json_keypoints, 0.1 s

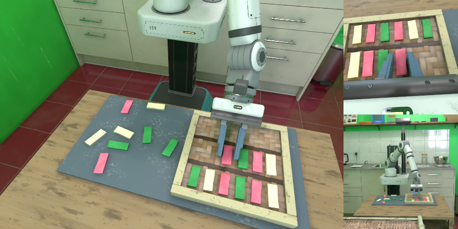R 657 340 816, 72 3 -70, 5 -100 0, 27. Camera 955 308 1242, -64 -23 -73, -31 95 -2
{"arm": {"points": [571.1, 335.9, 899.2, 656.1, 363.6, 815.7, 658.3, 316.3, 815.7]}}

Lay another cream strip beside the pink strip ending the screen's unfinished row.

{"arm": {"points": [571.0, 335.5, 899.4, 655.7, 367.9, 815.8, 658.4, 311.6, 815.8]}}
